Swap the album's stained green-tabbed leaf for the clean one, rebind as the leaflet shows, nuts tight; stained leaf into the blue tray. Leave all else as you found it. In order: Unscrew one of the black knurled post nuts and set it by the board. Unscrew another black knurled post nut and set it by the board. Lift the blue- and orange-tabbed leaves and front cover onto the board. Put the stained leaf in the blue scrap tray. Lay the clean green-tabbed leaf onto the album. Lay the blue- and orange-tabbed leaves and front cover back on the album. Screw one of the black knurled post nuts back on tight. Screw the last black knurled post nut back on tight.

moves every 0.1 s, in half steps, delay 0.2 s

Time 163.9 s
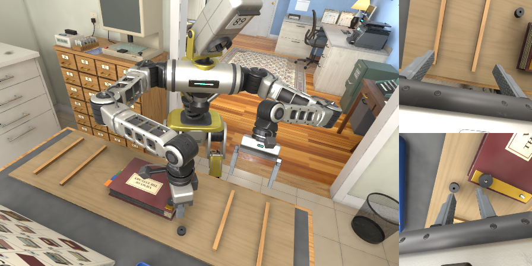C536 R496638344500600501457500590038e441587390 L548628366484590459407500536110e620595420

R510510484500400500500
R509516485500400500500
R509520485498402501500
R507526486498404501500
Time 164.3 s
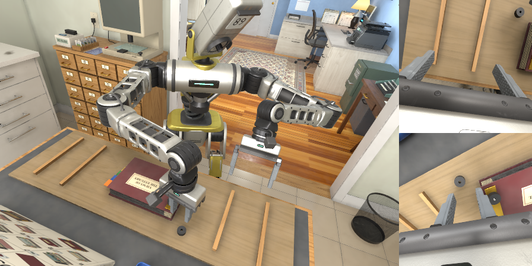C536 R497640340500600501407500537038e445588390 L548628366484590459407500536110e620595420

R505534488500412500500
R502536493500434500500
R503530497500456500500
R500518500500478500500
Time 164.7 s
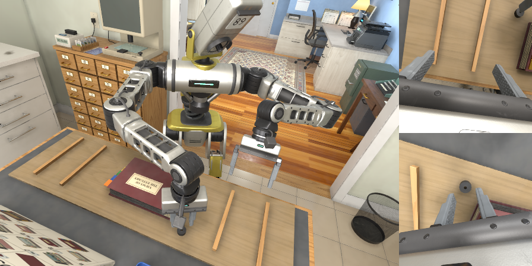C536 R499647338500600501403500476038e449591389 L548628366484590459407500536110e620595420

R500506500
hold
hold
R500510500499496498500
R500520500499490498500
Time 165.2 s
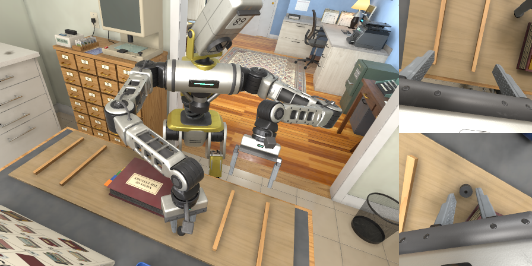C536 R499649338500600501406500466038e449592389 L548628366484590459407500536110e620595420

R497522500500490500500
R497516500500492500500
R500512500
R500510500
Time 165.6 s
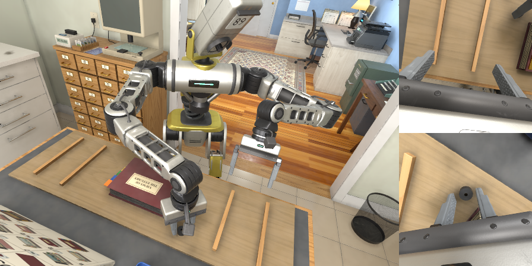C536 R499653338500600500408500461038e448594389 L548628366484590459407500536110e620595420

hold
hold
R500500500500500500462
hold
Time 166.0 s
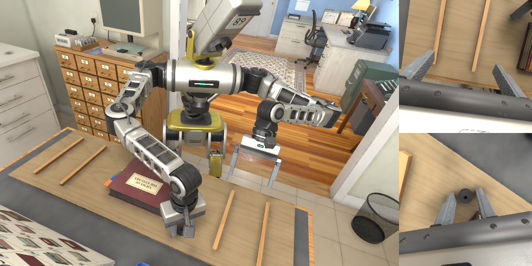C536 R499654338500600500409500460038e448595389 L548628366484590459407500536110e620595420

hold
hold
R500496500
R500482500
